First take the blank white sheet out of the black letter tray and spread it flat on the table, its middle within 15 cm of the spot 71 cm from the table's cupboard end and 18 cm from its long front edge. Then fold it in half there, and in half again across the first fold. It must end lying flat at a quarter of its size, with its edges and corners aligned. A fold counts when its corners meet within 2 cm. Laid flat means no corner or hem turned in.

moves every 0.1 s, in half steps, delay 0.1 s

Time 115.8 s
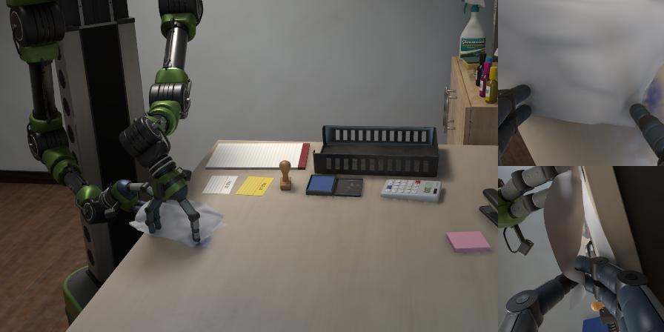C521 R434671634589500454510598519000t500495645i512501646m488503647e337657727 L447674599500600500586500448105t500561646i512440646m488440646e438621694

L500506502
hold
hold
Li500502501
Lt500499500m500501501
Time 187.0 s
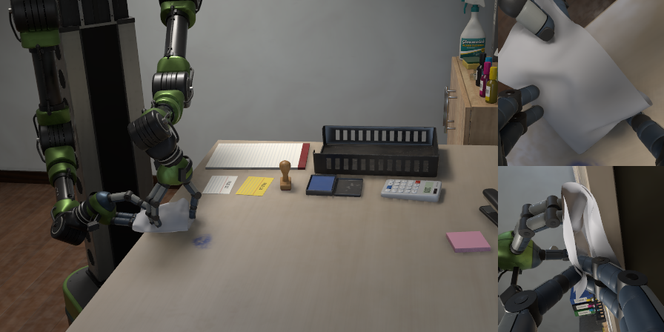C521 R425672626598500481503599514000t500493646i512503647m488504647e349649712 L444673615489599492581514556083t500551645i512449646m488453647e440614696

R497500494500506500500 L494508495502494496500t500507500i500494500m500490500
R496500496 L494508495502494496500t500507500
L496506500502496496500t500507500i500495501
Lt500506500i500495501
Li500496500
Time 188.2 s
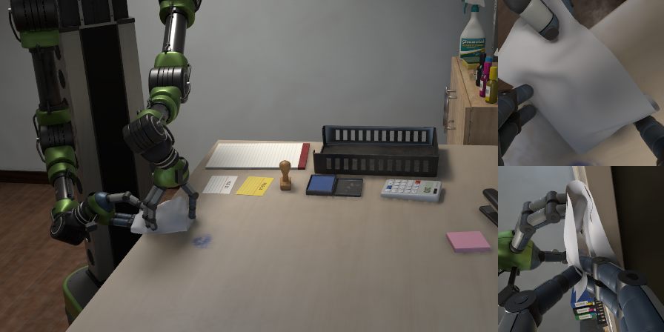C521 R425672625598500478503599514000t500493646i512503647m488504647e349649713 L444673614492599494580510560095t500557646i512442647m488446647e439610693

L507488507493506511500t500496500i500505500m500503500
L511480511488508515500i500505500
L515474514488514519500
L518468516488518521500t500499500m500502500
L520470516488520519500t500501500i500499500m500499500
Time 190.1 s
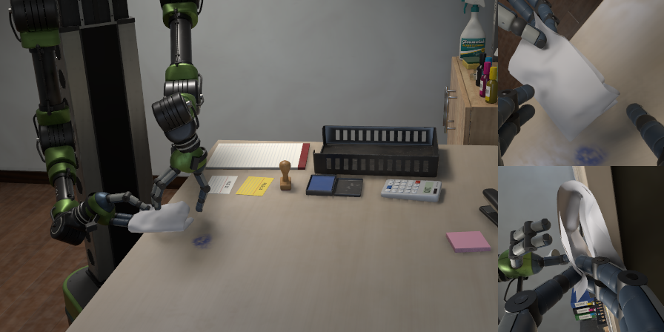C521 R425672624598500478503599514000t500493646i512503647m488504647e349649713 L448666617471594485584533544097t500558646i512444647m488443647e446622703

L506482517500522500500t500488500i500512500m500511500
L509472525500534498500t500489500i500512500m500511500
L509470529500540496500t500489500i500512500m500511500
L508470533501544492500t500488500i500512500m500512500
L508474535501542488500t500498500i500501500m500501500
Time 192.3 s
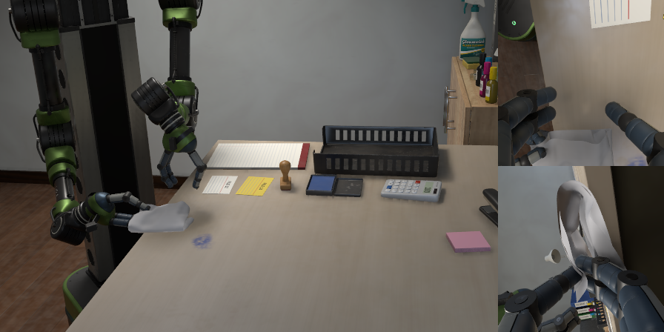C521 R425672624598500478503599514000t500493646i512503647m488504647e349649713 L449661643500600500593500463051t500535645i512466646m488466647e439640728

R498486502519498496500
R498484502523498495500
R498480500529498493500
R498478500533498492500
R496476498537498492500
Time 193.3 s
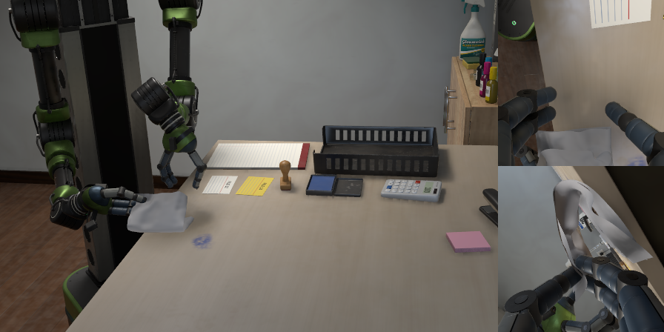C521 R424664623598500480511583555000t500493646i512503647m488504647e347649720 L449661643500600500593500463051t500535645i512466646m488466647e439640728

R496480485541502491500
R497480488537502492500
R497482490531500493500
R497486492527500495500
R497490492521500494500
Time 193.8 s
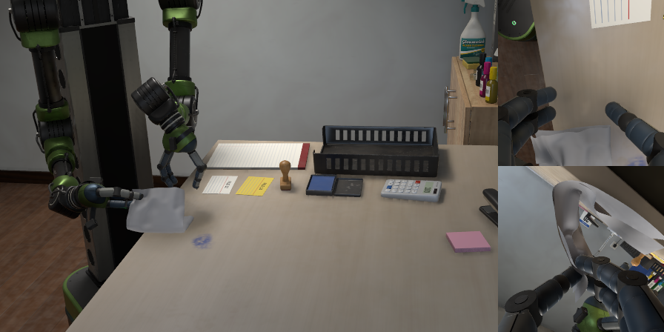C521 R423660619598500480516563576000t500493646i512503647m488504647e346648723 L449661643500600500593500463051t500535645i512466646m488466647e439640728

R499490494517502496500
hold
hold
R500498502502500500500
hold
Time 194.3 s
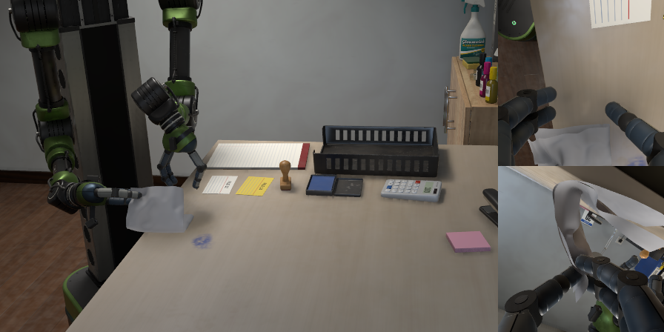C521 R422659618598500479518553583000t500493646i512503647m488504647e346648724 L449661643500600500593500463051t500535645i512466646m488466647e439640728

hold
hold
R500496498506500499500 L496500485
R499494494515500496500 L492504465
R497492488521500494500 L486508444
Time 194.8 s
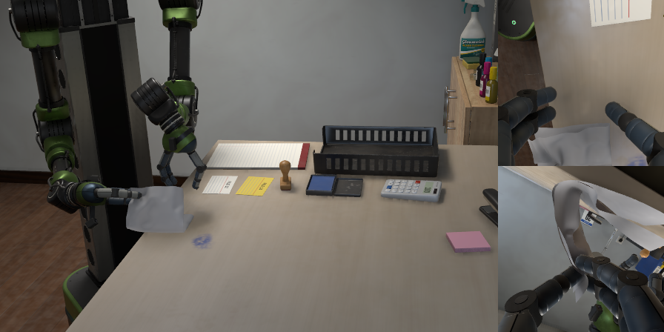C521 R422659617598500479518551584000t500493646i512503647m488504647e346648724 L449662641500600500593500463051t500535645i512466646m488466647e439639728

R496490485523500495500 L483512434
R495490487521500496500 L484518430
R497492492519500496500 L484526432
R498494496 L489538451
L493546471
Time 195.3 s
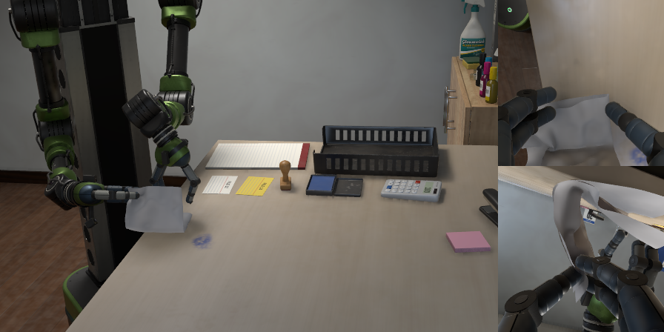C521 R422657615598499480519537591000t500493646i512503647m488504647e346648724 L445666627500600501593501463051t500535645i512466646m488466647e438633717

L497546490
L498536498
L500522502
hold
hold
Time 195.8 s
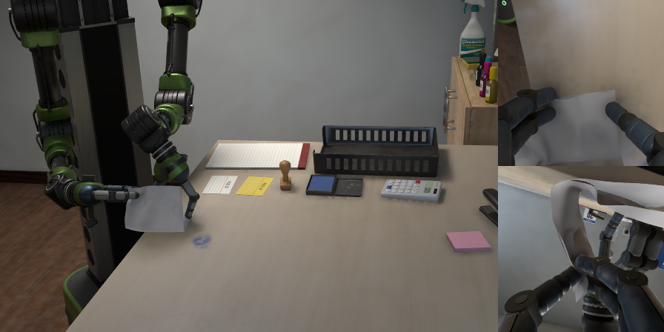C521 R422657614598499480519536591000t500493646i512503647m488504647e346648723 L445674624500600500593500463051t500535645i512466646m488466647e437632715

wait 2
L502500502
L500504502
L500508502
L500510502
hold
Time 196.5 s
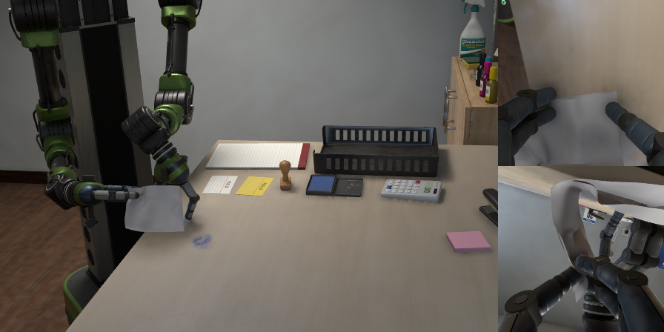C521 R422657614598499480519536591000t500493646i512503647m488504647e346648723 L445674624500600500593500463051t500535645i512466646m488466646e437632716

L502510502
Lt500501501
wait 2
R499498492506498499500
R498496484514496498500 Lm500500501
R495492473523494496500 Lt500502501
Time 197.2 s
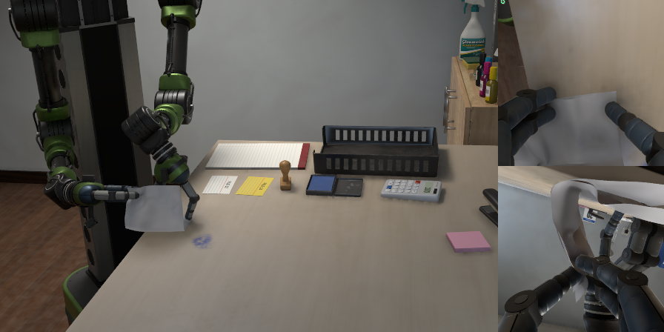C521 R421657614598499480519534592000t500493646i512503647m488504647e346648723 L445674624500600500593500463051t500534645i512466646m488466646e437632716

R494490467527492495500 Li500500501
R492492461533492496500
R491494457539492494500
R493496459543494493500 Lt500503500
R494498463545498493500
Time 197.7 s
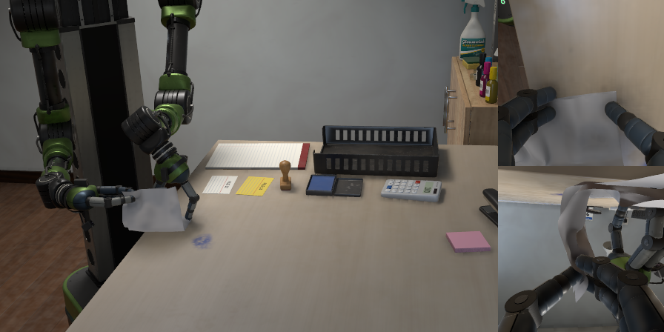C521 R420655606599500486514512598000t500493646i512503647m488504647e349649716 L445674624500600500593500463051t500534646i512466647m488466647e437632716

R495502469545500493500 Li500500499
R495504469545502495500
R495506469547502493500
R495508469547500493500
R495510471547500493500 Lt500503501i500500501
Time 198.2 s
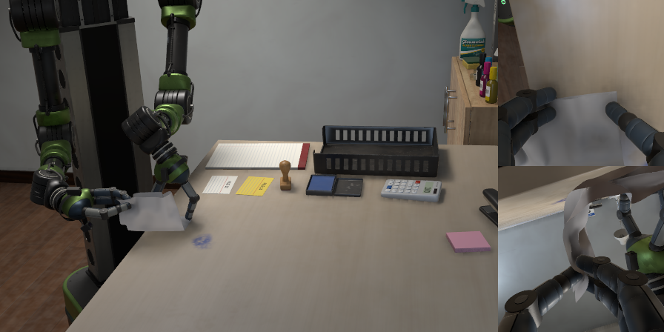C521 R419656599599499486514478597000t500493646i512503647m488504647e350649709 L445674624499600500593500463052t500535645i512466646m488466646e437632716

R495512471545500495500
R495514471545500495500 Lm500499501
R495516471547500495500
R497520475547500493500
R497520475547500493500
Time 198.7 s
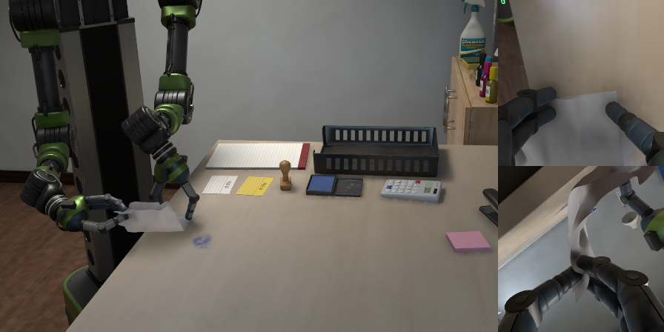C521 R418659593599499486511446583000t500493646i512504647m488504647e351649701 L445674624500600500593500463052t500535646i512466647m488466647e437632716

R496522477545500493500
R496522479545500495500
R498522482545500495500
R498524482545500495500
R498526484545500495500
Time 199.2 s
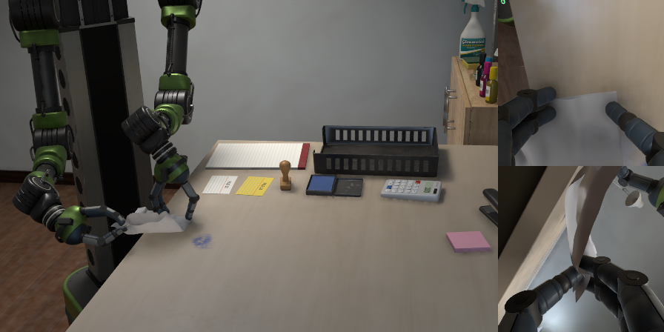C521 R417665588599499486508420560000t500493646i512504647m488504647e352648693 L445674624500600500593500463052t500535646i512466647m488466647e437632716

R498526486543500495500 Lt500503500
R499524488539500494500
R499520490533500496500 Li500500499m500498501
R499516494527500497500
R499512494520500498500
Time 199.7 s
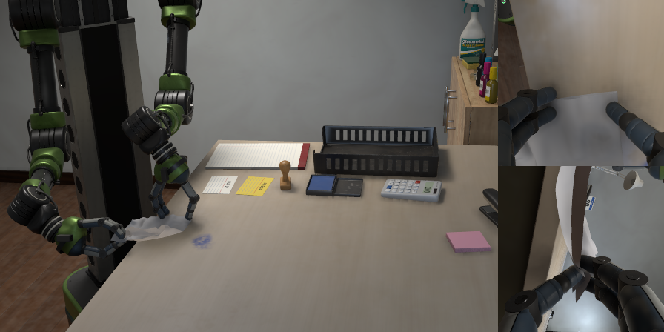C521 R417670585599499485504406534000t500493646i512504648m488504647e353646685 L445674624499600500593501463052t500535645i512466646m488467647e437632716

hold
R500502498506500499500 Li500500501
hold
hold
Lm500497501
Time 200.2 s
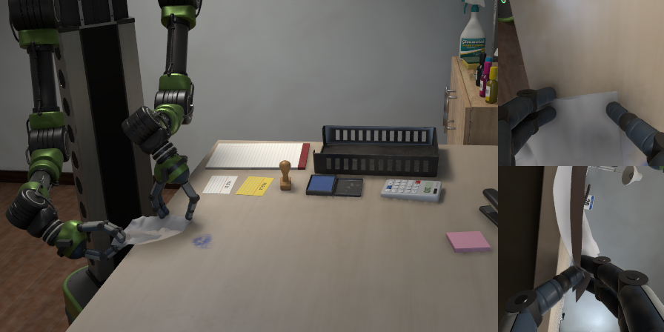C521 R417672585599500486503404526000t500493646i512504648m488504647e353645683 L445674624499600500593501463052t500535645i512466647m488467647e437632716

hold
R500498500 L502504502
R500500502 L500490500
R500500504 L499478490
L495468473500498500500t500500501
L491470457500494500500t500498500m500500499
L486478444500492500500t500497499i500502499m500503499
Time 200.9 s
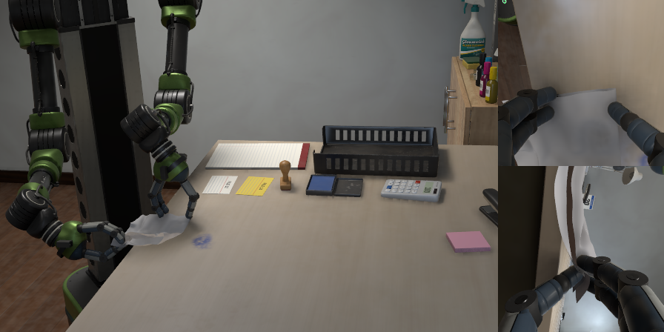C521 R417672585599500485504404527000t500493646i512504647m488504647e353645683 L444672622499600500593501463055t500537646i512466647m488464648e437630713

L485486436500492500500t500494499i500506499m500506499
L486490432498494500500t500499500i500499500m500501500
L487496436498494500500t500501500
L490508447
L492518463500496500500
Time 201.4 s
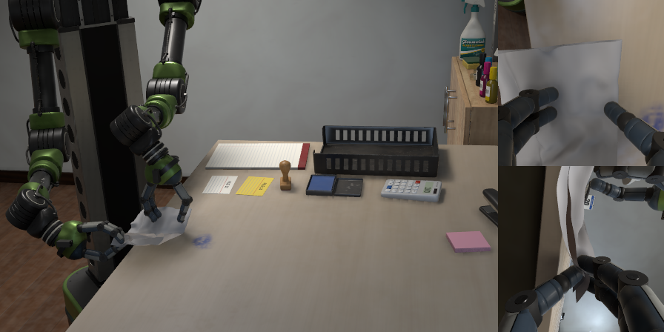C521 R417672585599500485504404527000t500493646i512504647m488504647e353645683 L442669608499600500595501468050t500534645i512467646m488467647e435618700

L496526481
L499522494
L500514500498500500500
hold
hold
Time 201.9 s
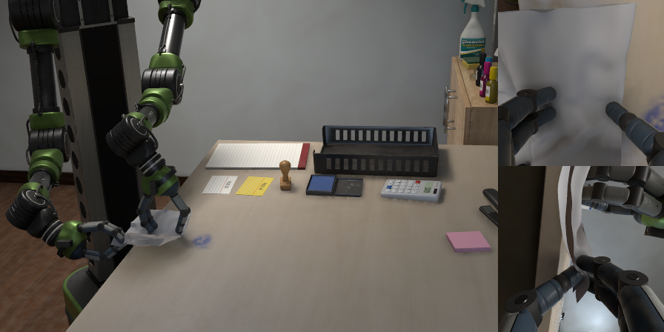C521 R417672585599500485503404527000t500493646i512504647m488504647e353645683 L441673603500600501595501470052t500535645i512466647m488466647e434610694

hold
L500490500
L500484496
L501494494
L500510496
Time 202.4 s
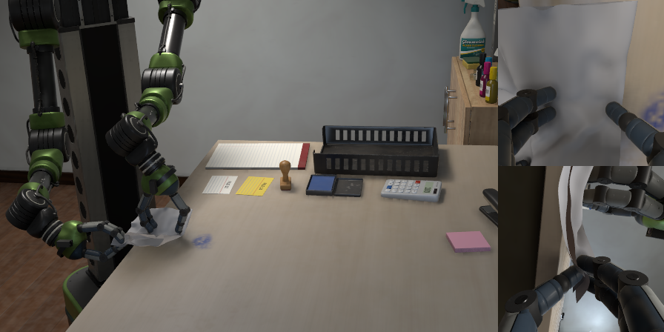C521 R417672585599500485503404527000t500493646i512504647m488504647e353645683 L440672602500600500595500470052t500535645i512466647m488466647e434610694

L502516500
hold
hold
hold
hold
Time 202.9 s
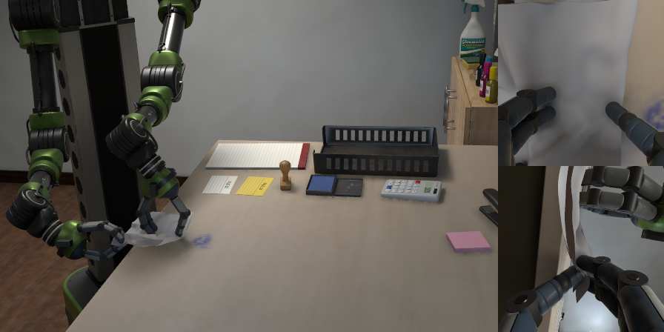C521 R417672585599499485503404527000t500493646i512504647m488504647e353645683 L441674602500600500595500470052t500535645i512466647m488466647e434608692

L500502502
L500506502t500501501
L500510504
L502512504
hold
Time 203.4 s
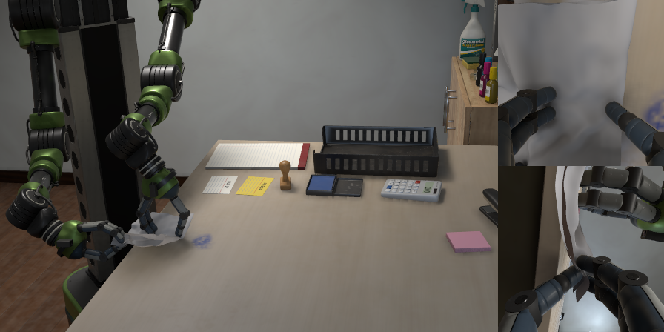C521 R417672585599499485503404527000t500493646i512504647m488504647e353645683 L441674601500600500595500469052t500535646i512466647m488466647e434608692

L502514504
Li500501500
hold
hold
R500500498 L502512504505500511500m500501500
R500500496 L504508504506500519500
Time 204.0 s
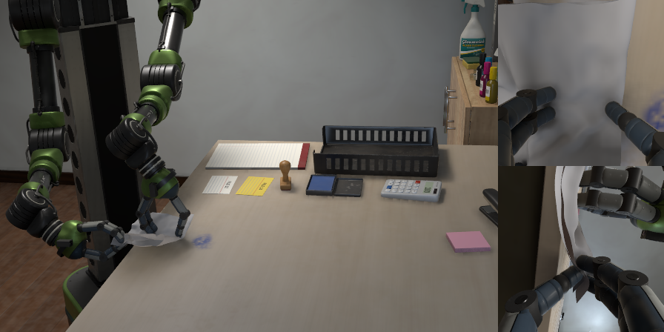C521 R417672585599499485503404527000t500493646i512504647m488504647e353645683 L441674601500600500595500469052t500535646i512466646m488466646e434607692

L505508507506508519500t500502500
L503510510505514511500
L501514510500514498500i500499500
L497518510495508487500
L497518508495504487500t500503501
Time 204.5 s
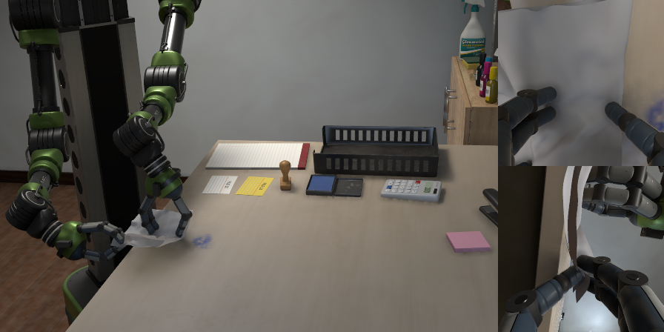C521 R417672584599499485503404527000t500493646i512504647m488504647e353645682 L441674602495600502593505464051t500534645i512466646m488466646e436609692

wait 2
Li500499501m500499501
Lt500502501
hold
Li500499501m500499501
hold
R500496500496500502500
R502494502492502501500
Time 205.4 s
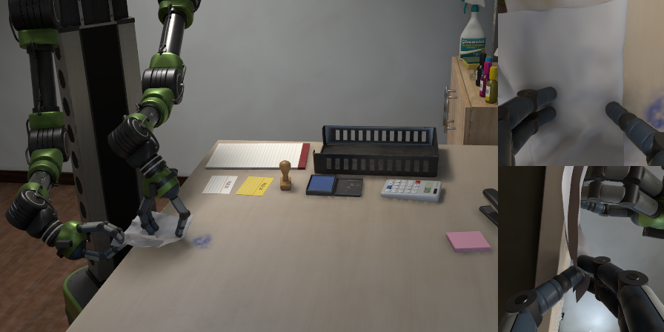C521 R417672584599499485503404527000t500493646i512504647m488504647e353645682 L441674602499600500593500463051t500535645i512467646m488467647e434610694

R501490506484502502500 Li500498501m500498501
R501486510477502504500
R501482512471502505500 Lt500503502
R503480512467502506500
R502478514463504506500 Lm500498500
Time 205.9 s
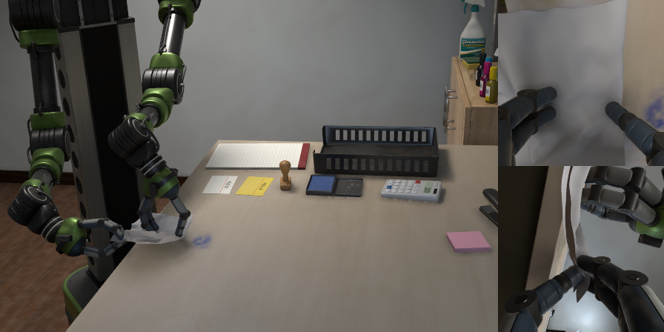C521 R417670585599500484506408539000t500493646i512504647m488504647e353646686 L441674602499600500593501463051t500535646i512466647m488466647e434610694

R504476517457504507500 Lt500504501
R504476519455504507500 L499516506t500504500
R504476519453504507500
R504476521455502507500 Lt500504500
R506478521453502509500
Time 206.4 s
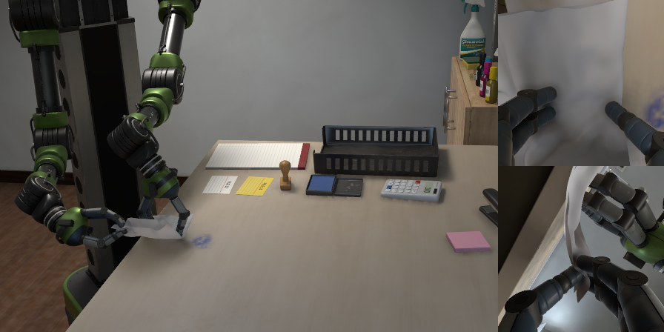C521 R417665589598500482512424565000t500493646i512503647m488504647e352648695 L441674602500600500593500463052t500535646i512466647m488466647e434610694

R505478523453502509500 L501514506500500500500
R505482525453502509500
R505482525455502509500 Li500497500
R505484525455502509500 Lt500504500
R505484525455502507500
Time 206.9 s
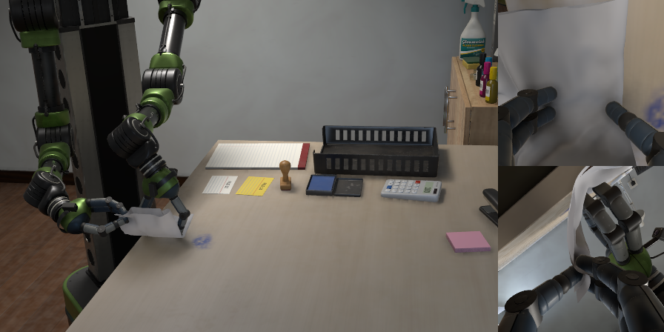C521 R418661593598500481517452586000t500493646i512503647m488504647e351649704 L441674602500600499593500463052t500535646i512467647m488466646e434611694

R505486525457502507500
R504488523463502506500 Li500497501
R504490521467502506500
R502494516473502505500
R502494514479502504500 Lm500499501
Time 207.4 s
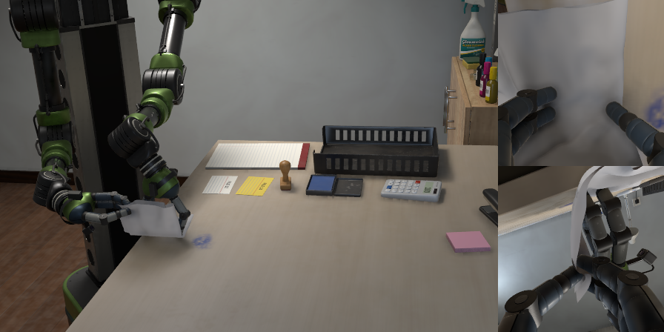C521 R419658598598500480520480596000t500493646i512503647m488504647e350649710 L441674602499600499593500463052t500535645i512466646m488466646e434611694

R501496510486502502500 Lt500504501
Li500496501
R500496502496500500500
Lm500499501
hold
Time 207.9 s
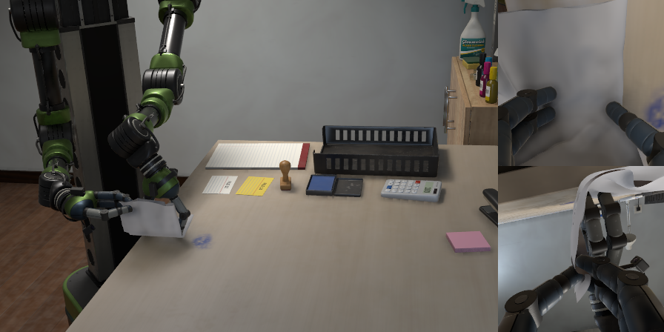C521 R420658600598500479521491597000t500493646i512503647m488504647e349649713 L441674602499600499593500463052t500535645i512466646m488466646e434611694

hold
R500498504 L501498510
R499500506 L502484518
R501500508 L508476537t500503501i500497501m500499501
R501502510 L511474560t500499500i500501500m500500501
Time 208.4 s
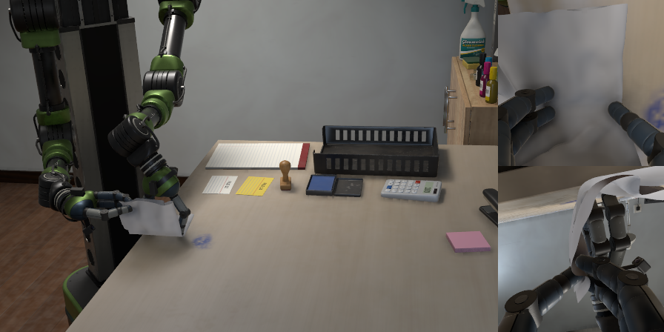C521 R420658600598499479521491597000t500493646i512503647m488504647e349649713 L441673603499600500593501463057t500538646i512463647m488465647e434612695

L515480580t500497500m500501500
L518490589t500497499i500503499m500501499
L519500585
L516510574
L512520554
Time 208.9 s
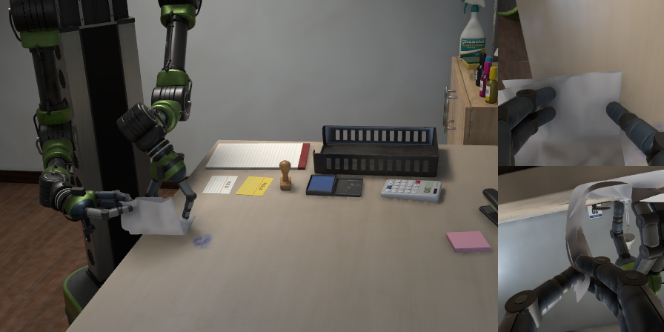C521 R420658601598499479521491597000t500493646i512503647m488504647e349649714 L444670619500600499593500463053t500536645i512466647m488466647e436627710

L507528531
L502522514
hold
L502504502
hold
Lt500499500
hold
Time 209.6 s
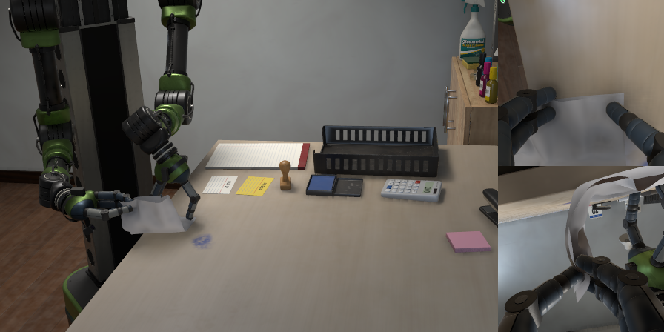C521 R420658601598499479521491597000t500493646i512503647m488504647e349649714 L445674624500600500593500463053t500535645i512466646m488466646e437632716

L500504502
L500506504
hold
Lm500501500
Lt500500501m500501501
hold
L502508502
L502508502
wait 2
R503496506494500501500
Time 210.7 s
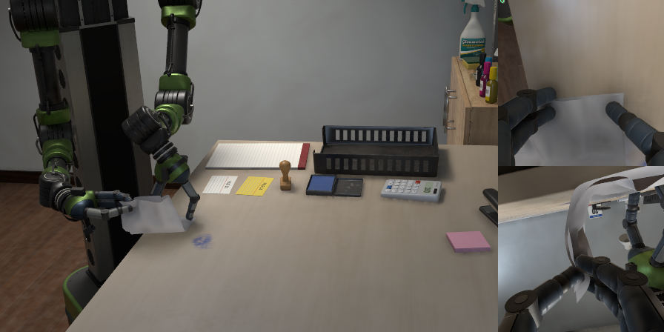C521 R420658601598499479521491597000t500493646i512503647m488504647e349649713 L445674624500600499593500463052t500535646i512466646m488466647e437632716

R505494513488500503500
R506492521479500504500
R505490525475500505500 Lt500500499
R507490529469500507500
R509492531465498508500
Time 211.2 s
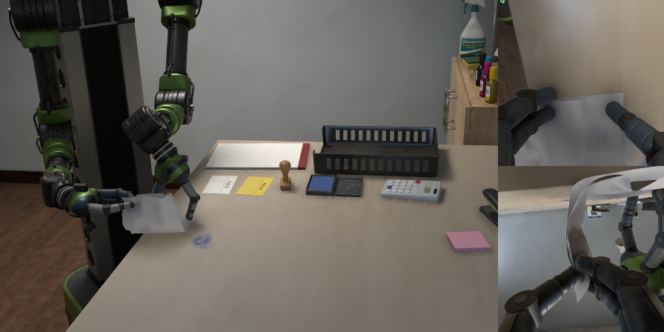C521 R420657604598499479521503598000t500493646i512503647m488504647e349649716 L445674624500600499593500463052t500535645i512466646m488466647e437632716

R508498533459498509500
R506502533455500509500 Lm500502500
R506506533453500509500
R505508531453502509500
R507508529453502509500 Lt500500501
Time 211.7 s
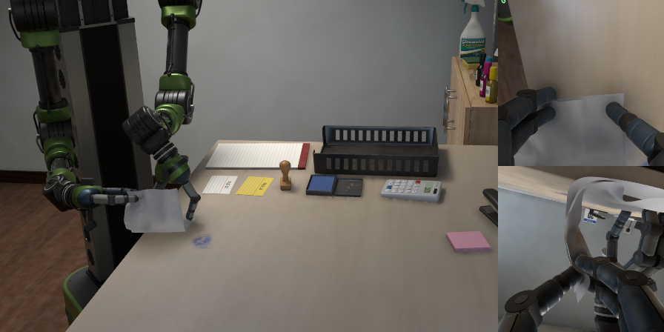C521 R422657611598500480519534592000t500493646i512503647m488504647e347649720 L445674624499600500593501463052t500535645i512466646m488466646e438632716

R507512527455502509500
R505512525457500509500
R504514523459500509500 Lt500500501
R504512521465500508500 Lm500502501
R504510519469500507500
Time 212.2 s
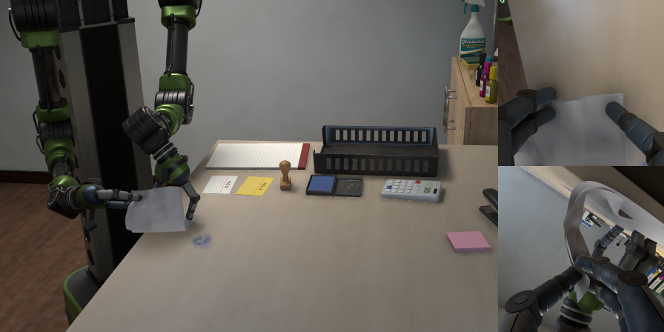C521 R423660616598500480516563576000t500493646i512503647m488504647e347649721 L445674624500600499593500463052t500535646i512466646m488466646e437632716

R504508515475500505500
R503506510481500504500
R503504506
R502502504494498501500
hold
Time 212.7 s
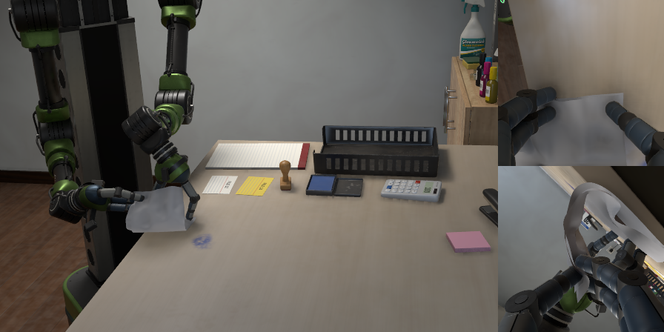C521 R423662619598500479514574566000t500493646i512503647m488504647e347649720 L445674624500600499593500463052t500535646i512466646m488466647e437632716

hold
R500498502500500500500
Lt500500499
L501500506m500502500
R502500500 L503486512
L507474527m500501500
L511468547500502500500
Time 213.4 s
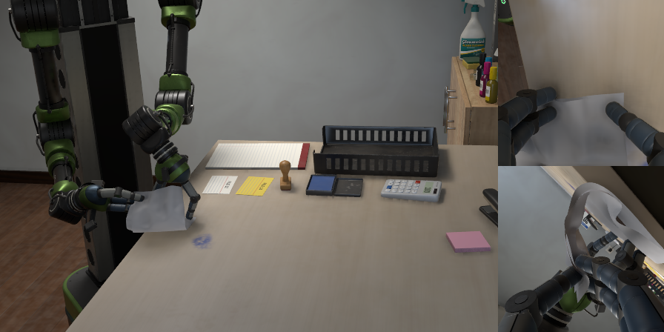C521 R423662619598500480514574566000t500493646i512503647m488504647e347649720 L445674625499600500593500463051t500535645i512466646m488467647e438632716

R499498506498500502500 L515462566m500499499
R501500508492500501500 L516452574
R501504508486500502500 L515436562m500499500
R503510508481500504500 L512420540
R503512510475500505500 L504420502
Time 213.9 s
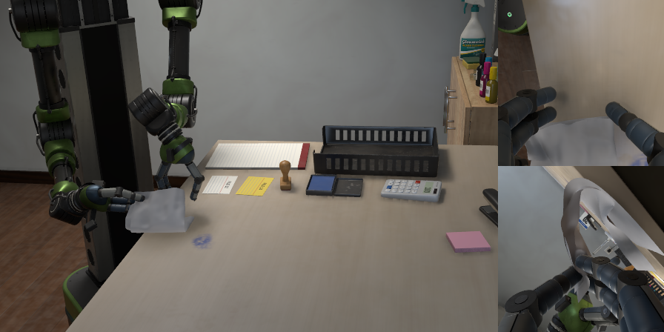C521 R424662619598500480513577563000t500493646i512503647m488504647e347649720 L448665637499600499593500462051t500535645i512466646m488467646e439638725

R502516514471500507500 L494432461
R502518516467500508500 L485454434
R504522521463500508500 L481472421
R504524519463500508500 L482484428
R504522519463500508500 L485490440
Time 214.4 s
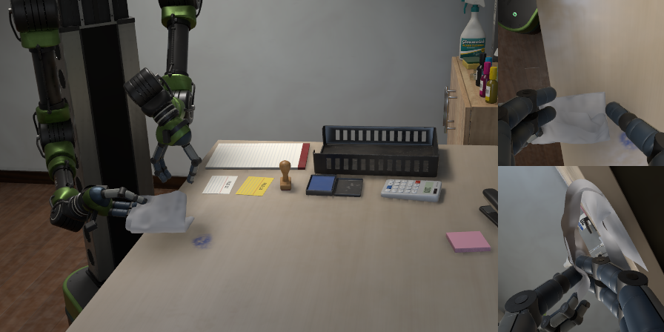C521 R424666622598500480509589545000t500493646i512503647m488504647e348649718 L447652629499600500593501462052t500535645i512466646m488466647e438631715

R502520514467500506500 L491492459
R503516512471498507500 L495494477
R503514508477498505500
R501510506481498504500
R502508504488500503500
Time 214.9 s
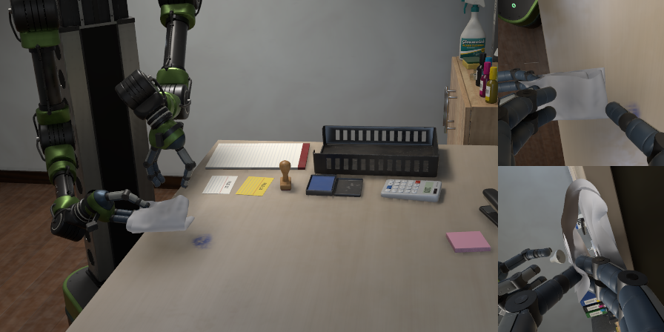C521 R425670625598500480505597523000t500493646i512503647m488504647e349649714 L445651620499600500593501462052t500535645i512466646m488466647e437625707

hold
hold
hold
L499510490500498500500
L497522475500494500500
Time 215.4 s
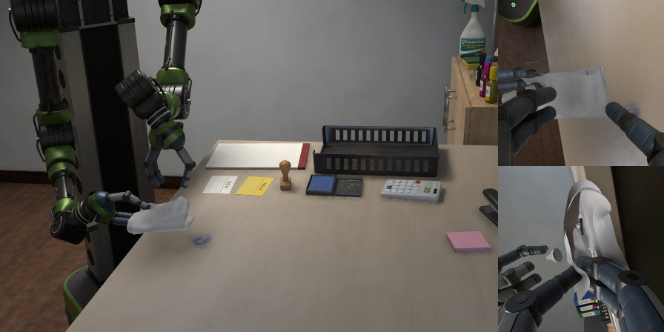C521 R425672625598500480504598518000t500493646i512503647m488504647e349649713 L444651620499600500593500462052t500535645i512466646m488466647e437625707

L494534461500492500500
R500498502 L493542453500492500500
L494546449500492500500
L493550451498492500500
R500500502498498502500 L494554461498494500500
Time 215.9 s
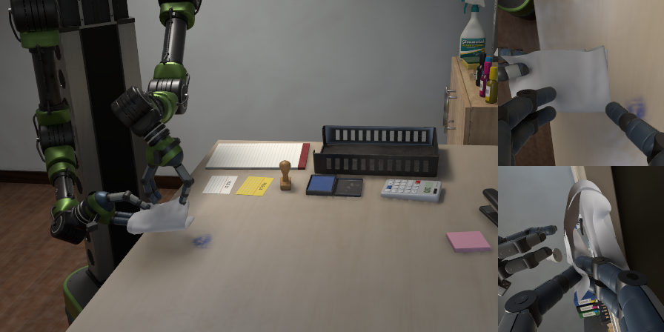C521 R425671625598500480504598518000t500493646i512503647m488504647e349649713 L443659611500600501595501468052t500535645i512466646m488466647e436620702

R500502502496498502500 L497556473
R500502502494498501500 L498550484
R502502502 L499544488
R502502502496498500500 L499534490
R502502502496498500500 L499528492
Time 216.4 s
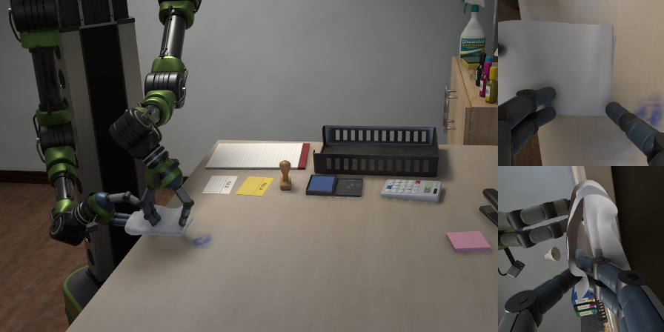C521 R425672625598500481503599515000t500493646i512503647m488504647e349649712 L443670605500600501595500469052t500535645i512466646m488466647e435614697

R500500502
L500510500
Lt500500501
hold
Lt500501501i500502501
hold
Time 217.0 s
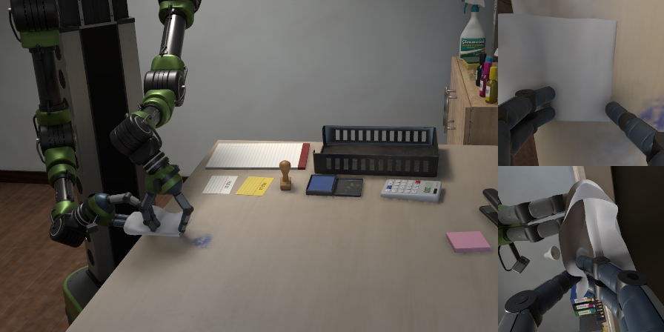C521 R425673624598500481503599514000t500493646i512503647m488504647e350649711 L442673604499600500595501469053t500535646i512465647m488465646e435612695

L500506502498498496500
L500508502497498492500i500503500
L500510502497498490500
hold
L502510502m500502501
hold
